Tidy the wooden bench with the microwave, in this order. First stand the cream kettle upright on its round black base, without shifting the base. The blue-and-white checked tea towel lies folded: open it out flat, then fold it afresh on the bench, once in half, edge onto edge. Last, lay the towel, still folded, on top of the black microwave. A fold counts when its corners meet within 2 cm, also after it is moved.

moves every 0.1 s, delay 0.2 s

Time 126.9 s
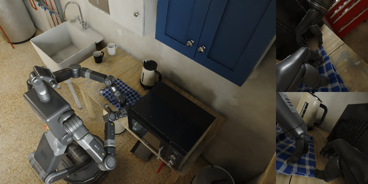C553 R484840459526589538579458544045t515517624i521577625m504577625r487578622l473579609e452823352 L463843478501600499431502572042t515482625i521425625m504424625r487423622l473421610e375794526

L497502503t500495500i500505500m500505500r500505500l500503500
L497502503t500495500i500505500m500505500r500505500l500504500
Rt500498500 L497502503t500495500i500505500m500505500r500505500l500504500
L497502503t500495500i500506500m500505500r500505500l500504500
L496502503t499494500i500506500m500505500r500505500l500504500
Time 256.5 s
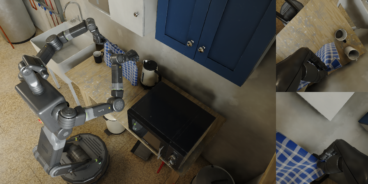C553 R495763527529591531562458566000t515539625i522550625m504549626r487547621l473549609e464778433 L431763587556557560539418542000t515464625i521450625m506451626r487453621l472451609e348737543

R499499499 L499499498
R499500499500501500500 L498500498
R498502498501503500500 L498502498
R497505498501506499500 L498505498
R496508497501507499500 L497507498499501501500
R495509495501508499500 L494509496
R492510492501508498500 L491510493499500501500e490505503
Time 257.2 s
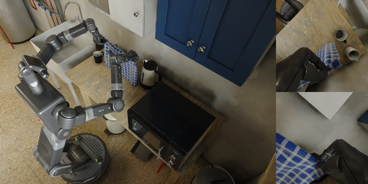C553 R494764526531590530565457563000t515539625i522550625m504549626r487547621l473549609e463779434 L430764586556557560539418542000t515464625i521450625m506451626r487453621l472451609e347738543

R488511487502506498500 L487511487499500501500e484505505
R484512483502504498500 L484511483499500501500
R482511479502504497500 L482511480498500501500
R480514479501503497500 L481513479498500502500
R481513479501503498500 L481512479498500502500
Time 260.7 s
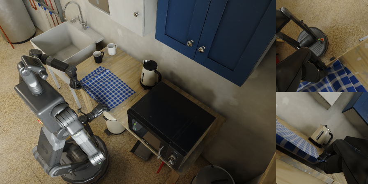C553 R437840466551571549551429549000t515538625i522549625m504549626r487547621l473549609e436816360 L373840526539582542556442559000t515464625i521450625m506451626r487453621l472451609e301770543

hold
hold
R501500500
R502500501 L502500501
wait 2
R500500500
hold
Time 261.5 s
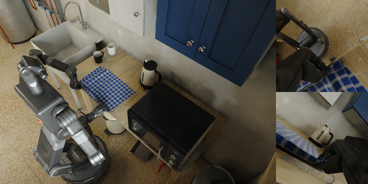C553 R437840466551571549551429549000t515538625i522549625m504549626r487547621l473549609e436816360 L373840526539582542556443559000t515464625i521450625m506451626r487453621l472451609e301770543

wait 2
Rt502519493i498491496m500497497r500502501l499502500 Lt504464482i497519491m499510494r500498501l500499500
Rt501507497i499501499m500505499r499509501l498508501 Lt502481492i499505497m499499497r500491501l499493501
Rt501493499i499513501m500514500r499516501l499514501 Lt500502498i499489500m499490498r499484501l499483501
Rt501487500i499516500m501512500r500518500l500516500 Lt499511499i499484500m500485500r500483500l500482500
Rt501484500i499516499m500514500 Lt500514500i499482500m500485500r500488500l501487499
Rt500491500i499508499m500507500l501507499 Lt500511501i500489500m500489501r501493499l501494499
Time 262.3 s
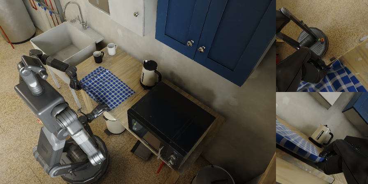C553 R437840466551571549551429549005t515538624i522557626m504558625r487558622l471559610e436816360 L373840526539582542556443559002t515462623i521445625m504445624r487442622l471440610e301770543

Rt500497500l501504500 Lt500504501i500497500m500495501
Lt500500501
Ri500499500 Lt500499500
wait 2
R500500499 L499500499
R498501497 L497501497
R495502493 L495502494
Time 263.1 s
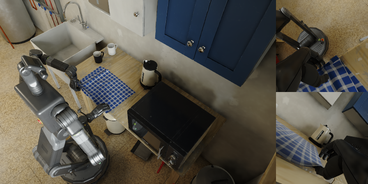C553 R437840466551571549551429549027t515526624i521567625m504567625r487567622l473570609e436816360 L373840526539582542556443560026t515474624i521432626m504432626r488432621l472431609e301770543

R491503490 L492503490
R489503488499500501500 L489503487
R488502487498499502500e498498493 L487501486
R488499486497499503500e499497492 L486499486
R490496488496500504500e499497493 L488497487
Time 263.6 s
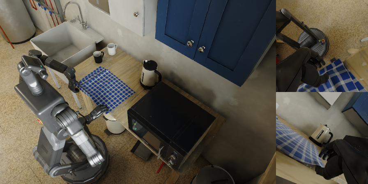C553 R434842462551571548552430549027t515526624i521567625m504567625r487567622l473570609e434815358 L370842523539582542556443559026t515474624i521432626m504432626r488432621l472431609e299771542

R493496492496500504500 L491496490
R496498495 L495497494
R499499498499500501500
hold
hold
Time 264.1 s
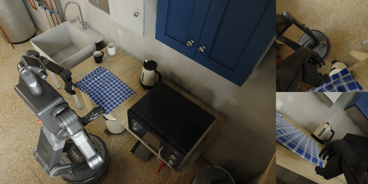C553 R428841457547576545555435553027t515526624i521567625m504567625r487567622l473570609e434814355 L364841517539582542556442559026t515474624i521432626m504432626r488432621l472431609e295770541

hold
Ll500499500
L503495502499497501500t500506500i500494500m500494500r500494500l500494500
L505489504497494502500t500512500i500489500m500489500r500488500l500488500
L509482507495488503500i500489500m500489500
L513476510493483505500
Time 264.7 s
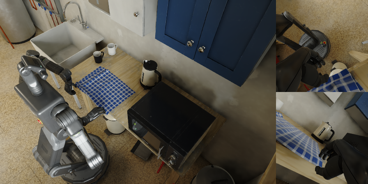C553 R428841457547577544555436553027t515526624i521567625m504567625r487567622l473570609e434814355 L364840517539582542556443560028t515475624i521431626m504431626r488431621l472429609e295770541

L519474515491479505500
L524475520489476505500
L530480525489475503500
L533484528489474502500e522495506
L535488530489473502500
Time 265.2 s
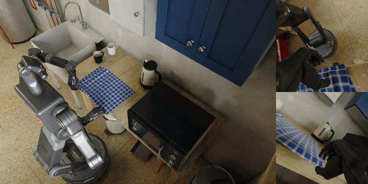C553 R428841457547576545555436553027t515526624i521567625m504567625r487567622l473570609e434814355 L371829523520590539537456582050t515486624i521420626m504420626r488420621l472419609e302767543

L535489530489474501500
L536491530490474501500
L535493531491473501500
L534496530491473500500
L533499530492473498500
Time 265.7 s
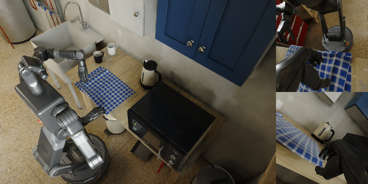C553 R428841457547577544555436553027t515526624i521567625m504567625r487567622l473570609e434814355 L387823537501597525496475597050t515486624i521420626m504420626r488420621l472419609e314767546

L532504529494473497500
L532508528495472496500e517504498
L531510528496472496500
L530510528496472496500
L529511526496474496500
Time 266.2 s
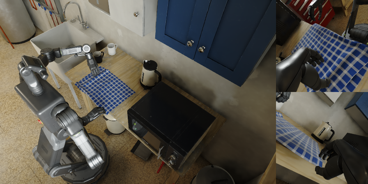C553 R429841457547577544555436553027t515526624i521567625m504567625r487567622l473570609e434814355 L404824552495599509451489586050t515486624i521420626m504420626r488420621l472419609e325769545

L526513523497476496500
L521515518498481497500
L514516513499486498500
L508519507500492499500
L503520503
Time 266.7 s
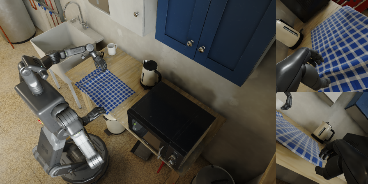C553 R429841457546577544555436553027t515526624i521567625m504567625r487567622l473570609e434814355 L418830564499600500419499558050t515486624i521420626m504420626r488420621l472419609e334773543

L501519501
L500516500
L499512499
L500508499
L500503499500500500500
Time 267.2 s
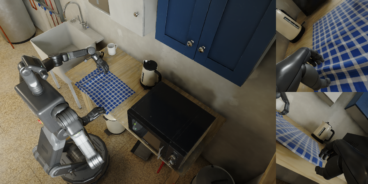C553 R429841457546577544555436553027t515526624i521567625m504567625r487567622l473570609e434814355 L420840566500600500415500552050t515486624i521420626m504420626r488420621l472419609e338777540

hold
hold
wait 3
L499499499
hold
hold
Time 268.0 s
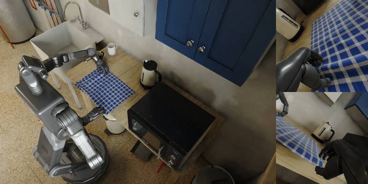C553 R429841457546577544555436553027t515526624i521567625m504567625r487567622l473570609e434814355 L420842566500600500415500552050t515486624i521420626m504420626r488420621l472419609e338778540

hold
L500500500t500494500i500505500m500506500r500505500l501505500
L500500500500500499500
L500500500499500499500i500506500m500506500r500505500l500505500
L499499500499500499500t500496500i500506500m500506500r500505500l500505500
L500499499499500499500t500496500i500506500m500506500r500505500l500505500
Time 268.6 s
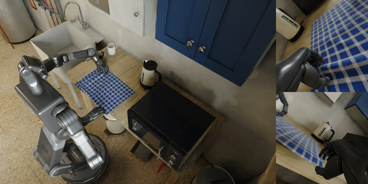C553 R429841457546577544555436553027t515526624i521567625m504567625r487567622l473570609e434814355 L420842566500600500415500552041t515481624i521425626m504425626r488424621l473423609e338779540

Lt500496500i500506500m500506500r500504500l500505500
L500500500500500499500t500496500i500506500m500506500r500504500l500505500
L500499500500500499500t500496500i500506500m500506500r500504500l500505500
Lt500496500i500506500m500506500r500504500l500505500
Lt500495500i500506500m500506500r500504500l500505500
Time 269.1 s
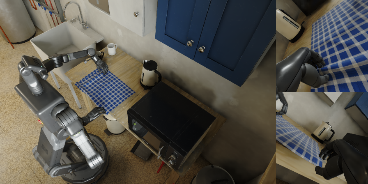C553 R429841457546577544555436553027t515526624i521567625m504567625r487567622l473570609e434814355 L420843566502600499415502552027t515476625i521434626m504434626r488431621l472430609e338779540

Lt500495500i500506500m500506500r500504500l500505500
Lt500495500i500507500m500506500r500504500l500505500
Lt500495500i500507500m500507499r500504500l500505500
Lt499495500i500507499m500507499r500504500l500505500
Lt499495500i500507499m500506499r500504500l500505500
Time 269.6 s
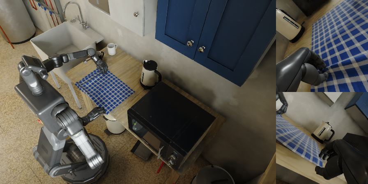C553 R429841457546577544555436553027t515526624i521567625m504567625r487567622l473570609e434814355 L420842566502600499415503552009t516468625i521444626m504444626r488438621l472439609e338779540

Lt500494500i500506499m500506500r500504500l500505500
Lt500494500i500505499m500505500r500504500l500505500
Lt500493500m500505500r500504500l500505500
Lt500492499r500504500l501506500
Lt501488497i499506498m500504498r500508500
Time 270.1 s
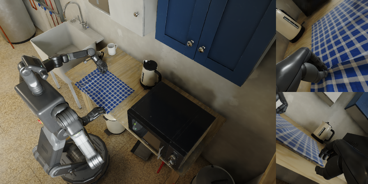C553 R429841457546577544555436553027t515526624i521567625m504567625r487567622l473570609e434814355 L420842566502600499415503552000t515464626i521450626m504451627r488444621l472447609e338779540

Lt503474489i498514494m501508495r500508500
Lt505462481i497521490m501512493
Lt506459479i498523489m501512493
Lt506460479
hold
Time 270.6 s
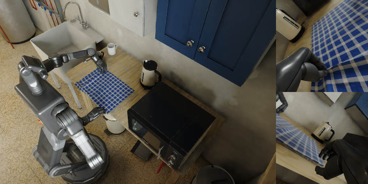C553 R429841457546577544555436553027t515526624i521567625m504567625r487567622l473570609e434814355 L420842566502600499415503552000t514462625i520450626m505451626r488452622l473451609e338779540

Lt506461479
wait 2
L500498499
L500495498
L500491497
L501488496e495493504
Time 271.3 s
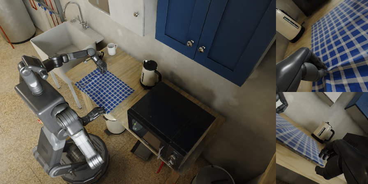C553 R429841457546577544555436553027t515526624i521567625m504567625r487567622l473570609e434814355 L420842565502600499415503552000t514461625i522451625m503451626r488453621l473451609e338779540

L501486496
L501485496
L502485495
L501487496
L501490497
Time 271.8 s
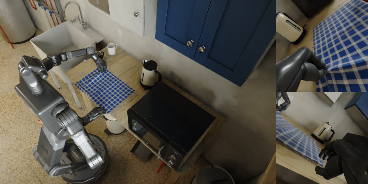C553 R429841457546577544555436553027t515526624i521567625m504567625r487567622l473570609e434814355 L420836564502600499415503552000t514461625i522451625m503451626r488453621l473451609e335776541

L500493498
hold
L500498499
hold
hold
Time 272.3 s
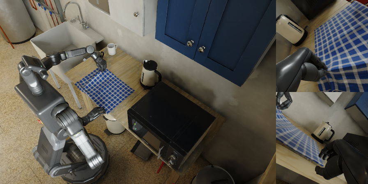C553 R429841457546577544555436553027t515526624i521567625m504567625r487567622l473570609e434814355 L420833563502600499415503552000t514461625i522451625m503451626r488453621l473451609e334775542

L501501499501500502500
L501503499502500504500
L502507498504500506500
L501510498505500508500
L500511499505500508500
L499511500504500506500
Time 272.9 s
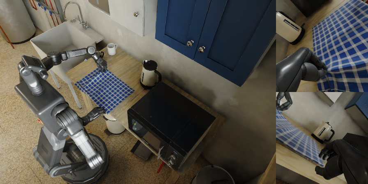C553 R429841457547577544555436553027t515526624i521567625m504567625r487567622l473570609e434814355 L421835562496600502415495552000t514461625i522451625m503451626r488453621l473451609e336774542

L497510502503500504500
L495509503
L495507502
L497505501
hold
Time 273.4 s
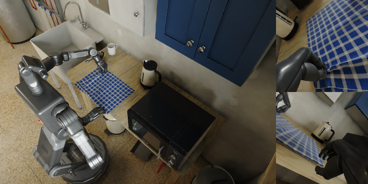C553 R429841457546577544555436553027t515526624i521567625m504567625r487567622l473570609e434814355 L419840563488599508416486552000t514461625i522451625m503451626r488453621l473451609e339775541

L499501500
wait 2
Lt506466483i497517491m501509494r499497501l499497500
Lt503488494i499500499m500493499r499488501l497489502
Lt502514500i500480501m501481500r499477502l498477501
Lt502525500i500476500m501475500r500478500l500475500
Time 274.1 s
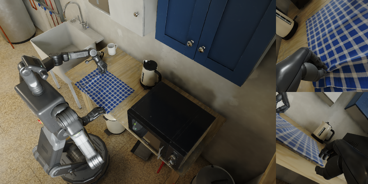C553 R429841457546577544555436553027t515526624i521567625m504567625r487567622l473570609e434814355 L419841564488599508415486552000t513460625i522450626m502450626r487451622l472450609e339775541

Lt502530501i499477499m501479499r501480499
Lt500516500m501488499
Lt500505500l501495499
Lt500499500
hold
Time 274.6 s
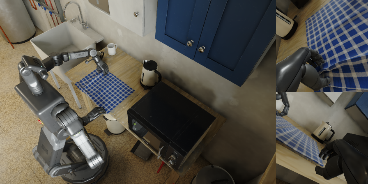C553 R429841457546577544555436553027t515526624i521567625m504567625r487567622l473570609e434814355 L419841564488599507416486552047t515485624i521423625m504423625r488423622l472423610e339775541

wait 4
L500498500
hold
L500498500499500499500
L500498501499500498500
L501497502498500497500
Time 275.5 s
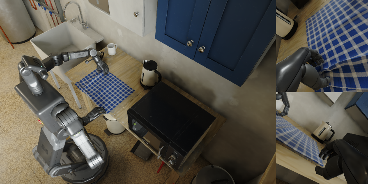C553 R429841457546577544555436553027t515526624i521567625m504567625r487567622l473570609e434814355 L419841564488599508416486552046t515484624i521422625m504422625r488422622l472420609e339775541

L501496503498500497500
L502496503498500496500
L502496503498500496500
L501497503497500496500
L502497502497500496500
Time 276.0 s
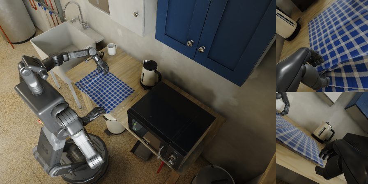C553 R429841457546577544555436553027t515526624i521567625m504567625r487567622l473570609e434814355 L420840565493600504415492552046t515484624i521422625m504422625r488422622l472420609e339776541

L502497502497500495500
L501497502498500496500
L500497502
L500498501499500499500
hold
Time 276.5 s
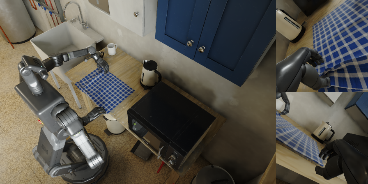C553 R429841457546577544555436553027t515526624i521567625m504567625r487567622l473570609e434814355 L421839566500600500415501552046t515484624i521422625m504422625r488422622l472420609e339777540

hold
L503501502503499498500
L505502505507499495500
L506505507510498493500e490502503
L507507508510498493500
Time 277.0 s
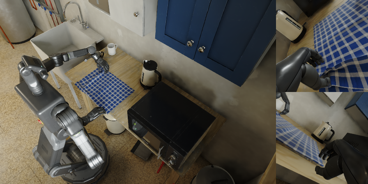C553 R429841457546577544555436553027t515526624i521567625m504567625r487567622l473570609e434814355 L421839567502600500415502552046t515484624i521422625m504422625r488422622l472420609e339777540

L505509505507499495500
L502509502
L501507500501500499500
L501504500
L500502500
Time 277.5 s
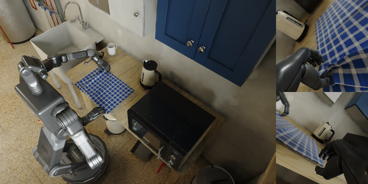C553 R429841457546577544555436553027t515526624i521567625m504567625r487567622l473570609e434814355 L424843570511599513414503551046t515484624i521422625m504422625r488422622l472420609e336779540

hold
Lt499499500
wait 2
L497502501501501500500t500506500i500494500m500494500r500494500l501496500
L495503502t500513500i500487500m500489500r500489500l500490500
L495503503t500515500i500486500l500491500
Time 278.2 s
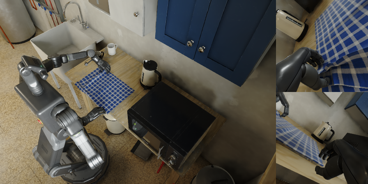C553 R429841457547577545555436553027t515526624i521567625m504567625r487567622l473570609e434814355 L424843570511598513414503550046t515484624i521422625m504422625r488422622l472420609e336780540

L495503503500501500500t500515500i501488500
L495503502t501512500l500499500
L495503502500501500500i500501500
Lt501502500i500501500r500502500l500501500
L497503501t502490500i499505501m500502500r500504500l500503500
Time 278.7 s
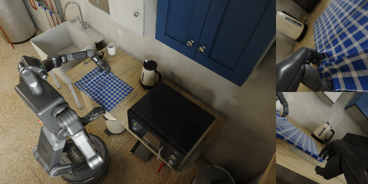C553 R429841457546577545555436553027t515526624i521567625m504567625r487567622l473570609e434814354 L423843571512598515414503552073t514497624i521406625m504412625r488411622l472410609e335780540

Lt502479500i500509501m500505500
Lt502471498i499514501m500507500l500500499
Lt502478498i500512500r500503500l500499499
L499503500t502489498i500510499m500506499r500507500l499503499
Lt500499500i501508499m500508500r500511500l499507498
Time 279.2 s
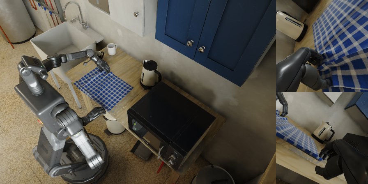C553 R428841457547577545555436553027t515526624i521567625m504567625r487567622l473570609e434814355 L422843572512598515415503552053t514483624i521414626m504416625r488415622l473416611e334780540

Lt500502500r500510500l499508498
Lt500503501m500505501r500507500l500506499
Li500504500m500503500r500505500l500504500
L498503500t499503501
Lm500502500r500503500l500502500
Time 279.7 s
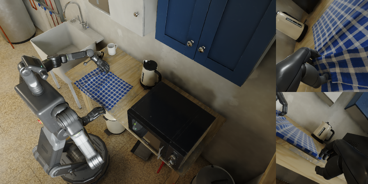C553 R429841457546577545555436553027t515526624i521567625m504567625r487567622l473570609e434814354 L423843572513598514415504552035t516473623i521422625m504426625r488427622l472425609e335780540

Ll500502500
R500499500
R500495500 L498501500t500504500i500502500m500499500r500499500l500499500
R500491501 L498498500t500506501i500501500m500496500r500494500l500494500
R502484503 L498494501t500508501i500499500m500495500r500492500l500492500
R506478507499500501500 L499489500m500496500r500493500l500493500
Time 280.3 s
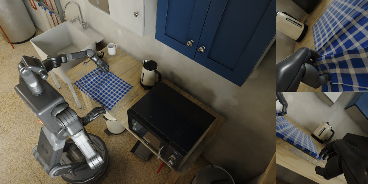C553 R429840457546577544555436553027t515526624i521567625m504567625r487567622l473570609e434814354 L422843572513598514415503552036t515477624i521424625m504428625r488430622l472428609e334780540

R513474515498499502500 L500483499
R521474524497498503500e517502522 L501481499
R530477536496497504500e524501532 L502481499
R536482544495497505500e526499539 L502483498
R539488549496497505500e526497542 L501487498
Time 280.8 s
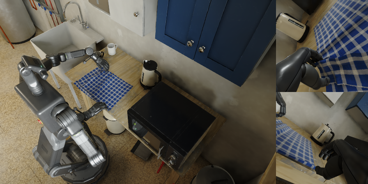C553 R433830463544579543556439555026t515526624i521567625m504567625r487567622l473570609e437815359 L422838572512598515415503552045t515483625i521423625m504423625r488422622l472420609e333778542

R540495550496497504500e525495541 L501491499
R541500552497497503500e522493540 L500494499
R540503551498497502500e517492538
R540506551499497502500e515491538
R540508550499497502500e513491539
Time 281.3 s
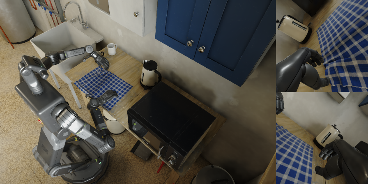C553 R453826487536585539557447563026t515526624i521567625m504567625r487567622l473570609e450813380 L423832572512598515415503552045t515483625i521423625m504423625r488422622l472420609e332775543

R541507551498498501500e511489541
R540507551498498501500e508487543
R536507547499498501500e506486541
R531507539499498502500
R522505527
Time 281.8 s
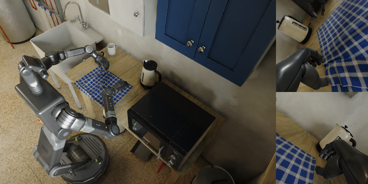C553 R473829514532587537556451567026t515526624i521567625m504567625r487567622l473570609e456808401 L423832572512598515415503552045t515483625i521423625m504423625r488422622l472420609e331775543

R515502517500499500500
R507502507
hold
R500500499500500500500
hold
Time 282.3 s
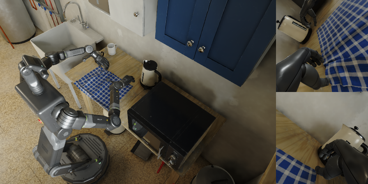C553 R484831528529588537555453569026t515526624i521567625m504567625r487567622l473570609e457803413 L423832572512598514415503552045t515483625i521423625m504423625r488422622l472420609e331775543

hold
hold
hold
R499499497 L500498498
hold
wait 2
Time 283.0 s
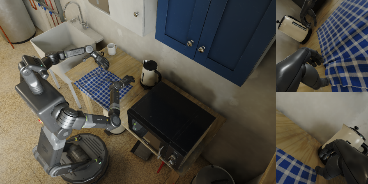C553 R483831527529588537555453569026t515526624i521567625m504567625r487567622l473570609e457803413 L423832571512598514415503552045t515483625i521423625m504423625r488422622l472420609e331775543

R501503500 L499497499499497500500t500497500i500503500m500503500r500503500l500502500
R502508501 L498495498498492500500t500494499i500502500m500501500l500503500
R502515501 L496494497496487499500t501490499i500504500m500502500
R502518502 L495493497494485499500t500498500i500501500
R502518501 L496494498495488499500t500503500
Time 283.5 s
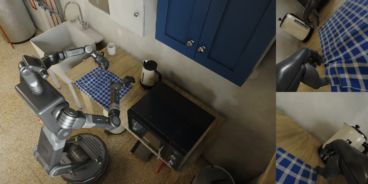C553 R484834528529588537555453569026t515526624i521567625m504567625r487567622l473570609e457803413 L422831571511598513411504546040t515480624i521425625m504425625r488425622l472422609e330775543

R502514500 L498495499498492500500
R501510499 L499498498499496500500
R501505498 L499498499499497500500
R501502494 L497498498499495499500
R502502491 L496497498499492499500e490496502
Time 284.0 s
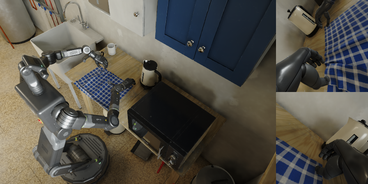C553 R485841529529588537555453569025t515527624i521567625m504567625r487567622l473570609e454806414 L421829571510599509405507531040t515481624i521426625m504425625r488425622l472423609e325774544

R502501489 L495498498498489499500e488495502
R502501487t498497501 L495497498497487498500
R502501486t498496501 L495497497497487498500
R502500486t498495501 L494498497497487499500
R503500486t498494501 L494498497498486499500
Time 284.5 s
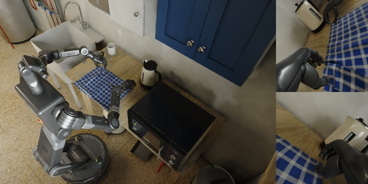C553 R486842524529588537555453569023t516530624i521567625m504567625r487567622l473570609e455806411 L419829570511599507401510513040t515481624i521426625m504425625r488425622l472423609e319773544

R503501486t498494501 L494497498498486498500
R502501487t498494501e505498489 L494497498497487498500
R502501487t498493501 L494498498497487498500
R503501487 L494498497497487499500
R503501487t498493501 L495497497497487499500
